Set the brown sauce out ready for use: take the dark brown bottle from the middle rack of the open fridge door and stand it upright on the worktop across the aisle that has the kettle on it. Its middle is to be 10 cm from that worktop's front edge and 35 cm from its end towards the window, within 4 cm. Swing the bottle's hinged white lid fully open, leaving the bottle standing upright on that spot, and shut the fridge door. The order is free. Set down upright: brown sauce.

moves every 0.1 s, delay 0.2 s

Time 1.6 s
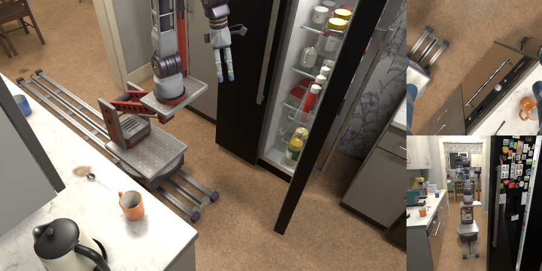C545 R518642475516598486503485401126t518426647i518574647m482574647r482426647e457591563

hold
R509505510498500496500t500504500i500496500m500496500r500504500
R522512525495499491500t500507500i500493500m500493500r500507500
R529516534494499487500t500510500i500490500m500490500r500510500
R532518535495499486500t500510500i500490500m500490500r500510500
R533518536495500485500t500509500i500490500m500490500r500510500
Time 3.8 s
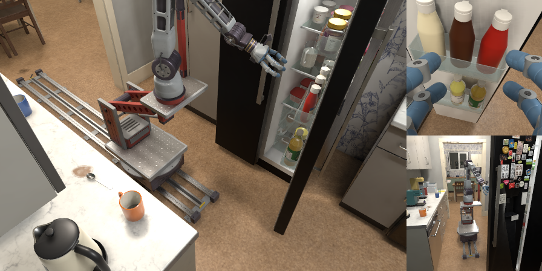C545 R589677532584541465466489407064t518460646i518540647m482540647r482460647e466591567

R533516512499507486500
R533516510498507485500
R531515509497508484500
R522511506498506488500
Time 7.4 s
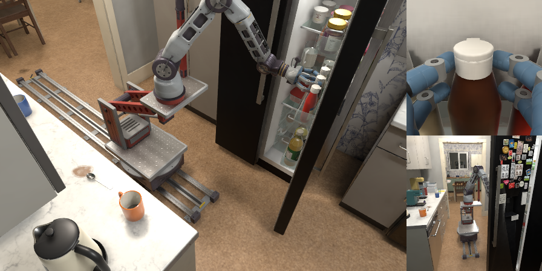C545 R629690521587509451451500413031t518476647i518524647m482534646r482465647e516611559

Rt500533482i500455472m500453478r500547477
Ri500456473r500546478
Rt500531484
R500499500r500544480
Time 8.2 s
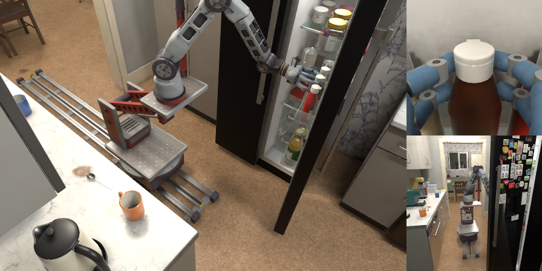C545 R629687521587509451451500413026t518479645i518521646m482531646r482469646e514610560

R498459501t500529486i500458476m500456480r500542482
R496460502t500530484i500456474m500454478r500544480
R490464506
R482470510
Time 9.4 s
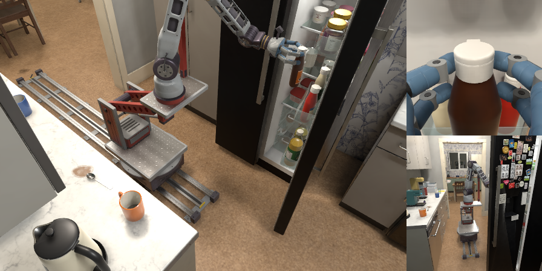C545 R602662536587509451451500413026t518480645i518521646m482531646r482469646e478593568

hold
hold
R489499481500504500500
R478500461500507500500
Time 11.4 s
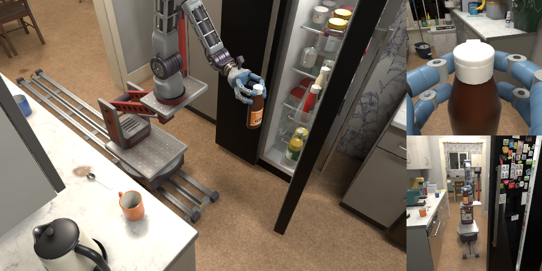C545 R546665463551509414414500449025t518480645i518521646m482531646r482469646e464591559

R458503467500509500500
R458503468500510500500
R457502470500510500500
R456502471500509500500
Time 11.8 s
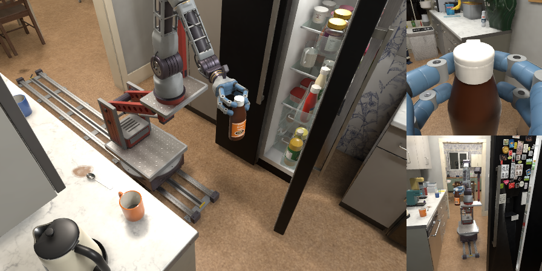C545 R525666446537509408407500463025t518480645i518520646m482531646r482469646e463592556

R455502472500509500500
R455504473500509500500
R454504474500509500500
R453504475500509500500
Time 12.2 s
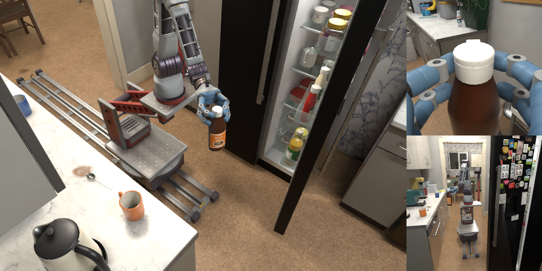C545 R505668434525509404403500475025t518480645i518520646m482531646r482469646e462592552

R453503477499509500500
R452504479499509500500
R451504480500509500500
R451504482500510500500
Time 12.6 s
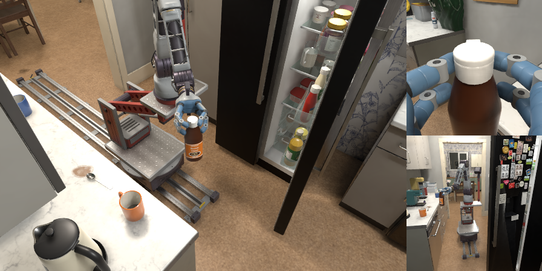C545 R486670425514508401401500486025t518480645i518520646m482531646r482469646e460593546

R451505484500510500500
R450505485500509500500
R449505486500509500500
R449506488500509500500m499454477r499544481
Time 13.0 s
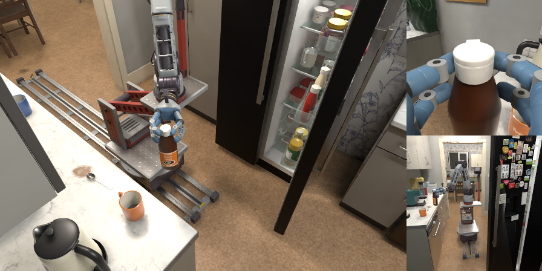C545 R464672418501509400400500499025t518480645i518520646m482531646r482469646e456594540

R449505490500509500500
R448505491500509500500
R448505491500510500500
R448506492500509500500
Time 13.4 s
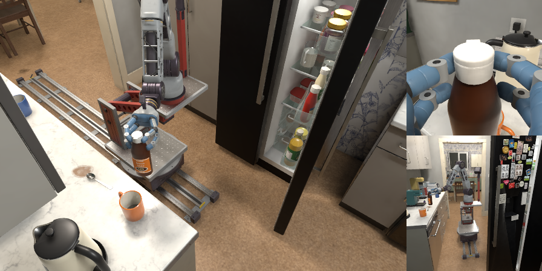C545 R441674413488509401401500512025t518480645i518520646m482530645r482469646e451596534

R449506492500509500500
R451506492500508500500
R460504493500505500500
R470503495
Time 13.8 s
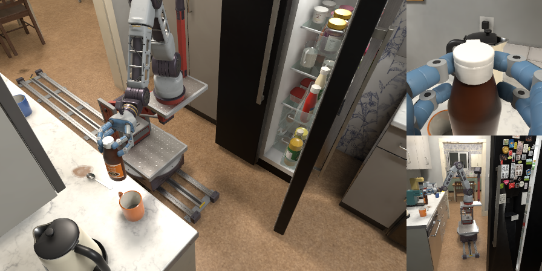C545 R418677409476509403403500524025t518480645i518520646m482530645r482469646e445599528

R484501498
hold
hold
R500499500
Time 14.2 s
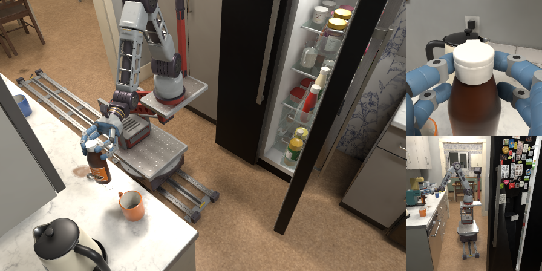C545 R410678408474509404403500526024t518480645i518520646m482530645r482469646e441600526

R500502499
R500515496502500500500
R500530492504500499500
R500538491504500499500
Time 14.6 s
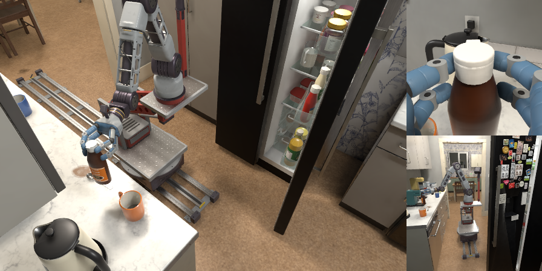C545 R410683407474511404403500526024t518480645i518520646m482530645r482469646e441601524

R501538493503500499500
R501539496502500499500
R500537499
R500528500
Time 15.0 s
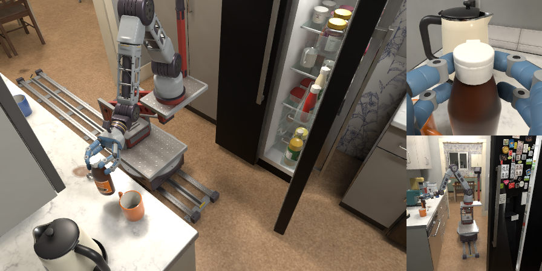C545 R410698404474515405403500526024t518480645i518520646m482530645r482469646e438608511

R500517500
R500511500
R500508501
R500505501t501529486i499458475m499454477r499544481
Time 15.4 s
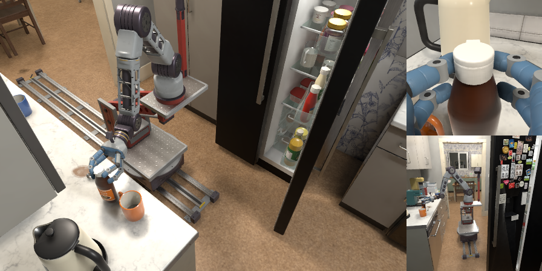C545 R410708404474515405403500526024t518480645i518520646m482530645r482469646e436614504

hold
hold
R500501500
R500500500t500522491i499466483m499464485r499535488
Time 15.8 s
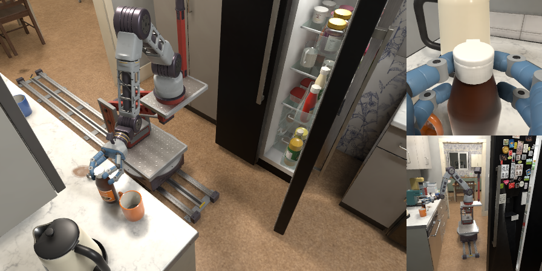C545 R410708404474515404403500526024t519480645i518520646m482530645r482469646e436614504

R500499500t500508498i500487496m500487497r500513498
Rt500499500i500500501m500500501r500500501
Ri500501500r500500499
Rt500500499m500501500r500500499
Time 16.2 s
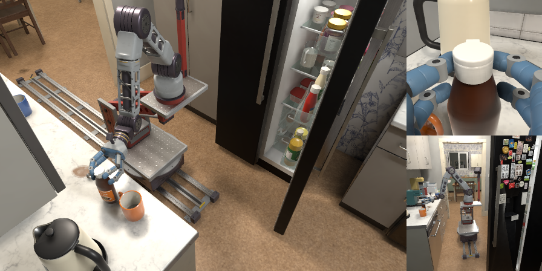C545 R410708404474515405403500526027t519478646i518521646m482531646r482467646e436614504

Rt500500499i500500499
Rt500498499i500502499m500502499r500498500
Rt500491501i500509500m500507500r500494501
Rt500488501i500513500m500508500r500492501
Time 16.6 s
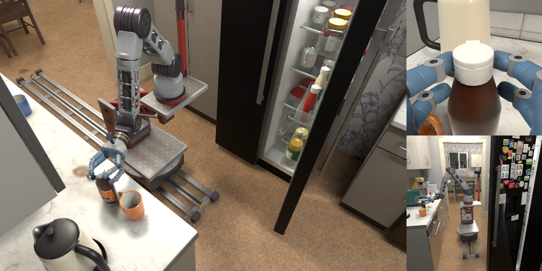C545 R410708404474515405403500526030t519476645i518523646m482533646r482466646e436614504

Rt500491501m500505500r500495500
Ri500506501m500501501r500499500
Rm500499501r500502500
R499499499502500500500m500498500r500503500
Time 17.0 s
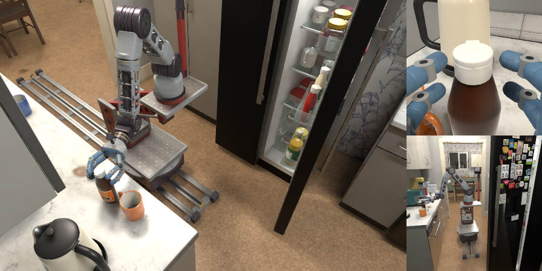C545 R410708404474515405403500526053t519466646i518535646m482540646r482459646e436614504

R498494493508500498500m500497500r500503500
R496487487514500496500m500497500r500503500
R496483485517500495500m500497500r500503500
R495483485518500495500
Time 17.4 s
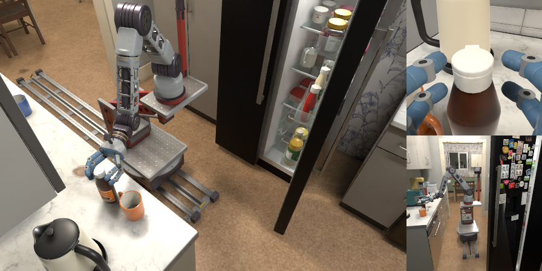C545 R409705401475526407403500526054t519465646i518535647m482537646r482462646e437610509

R495483484518500495500r500502500
R496484485517500496500
R498490491511500497500
hold
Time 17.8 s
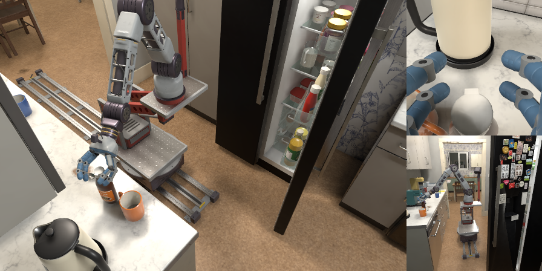C545 R407699394477551417404500526054t519465646i518535647m482535646r482465647e439606516

R500500500501500500500
R500500500
hold
Rt499501500i500498499m500498500r500502500
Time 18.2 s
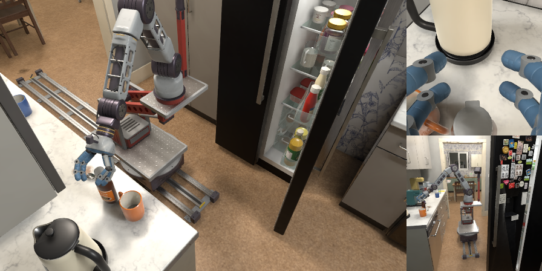C545 R407698394478554419403500526054t519465646i518535647m482535646r482465647e439606516

Rt499504500i500495499m500495500r500505500
Ri500495500
Rt500505500i500495500m500495500r500505500
Rt500504500i500496500m500495500r500505500
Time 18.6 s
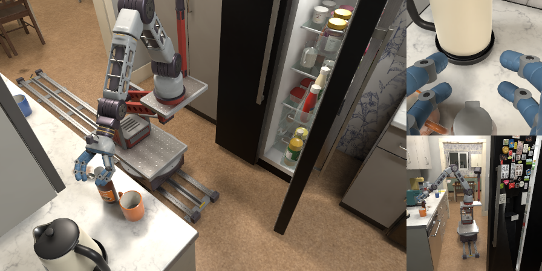C545 R407698394478554419403500526048t518468646i518532646m482532647r482468647e439606516

Rt500504500i500495500m500495500r500505500
Rt500504500i500495500m500495500r500505500
Rt500504500i500495500m500495500r500505500
Rt500504500i500495500m500495500r500505500
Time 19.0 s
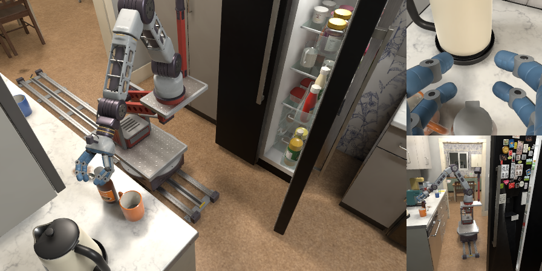C545 R407698394478554419403500526037t518473646i518526646m482526646r482474647e439606516

Rt500504500i500496500m500495500r500505500
Rt500504500i500496500m500495500r500505500
Rt500504500i500496500m500495500r500505500
Rt500504500i500496500m500495500r500505500
